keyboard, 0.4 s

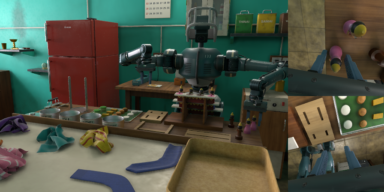R 15 264 1567, 0 100 0, -94 0 35, 42. L 598 437 1278, 0 100 -1, -86 0 51, 45. Base. Camera 475, 0 22 98, 100 -1 0

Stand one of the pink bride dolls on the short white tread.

L> f13
